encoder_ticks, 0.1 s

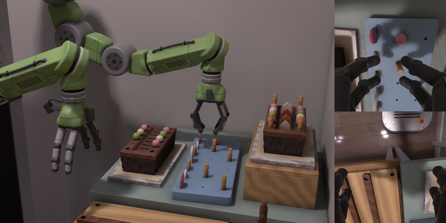R joints -10 -58 83 85 124 142 44, 338 -153 117, 0 0 -100, 0 100 0, 126, tips 18 -74 147, 18 74 147, -18 74 147, -18 -74 147. L joints 2 15 42 50 52 -136 -124, 586 216 98, -1 -1 -100, 99 13 -1, 31, tips 18 23 147, 18 -23 147, -18 -23 146, -18 23 147. Torso joints 777. Base. Camera 919 -1035 587, -34 89 -32, 93 36 0
1936,1384,2996,3016,3463,3666,2551,126,18,-74,147,18,74,147,-18,74,147,-18,-74,147,2074,2220,2521,2613,2637,497,641,31,18,23,147,18,-23,147,-18,-23,146,-18,23,147,777,0,0,2048

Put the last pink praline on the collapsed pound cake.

1937,1383,2996,3017,3463,3667,2550,126,18,-74,147,18,74,147,-18,74,147,-18,-74,147,2103,2274,2463,2597,2596,549,580,30,18,23,147,18,-23,147,-18,-23,146,-18,23,147,777,0,0,2048
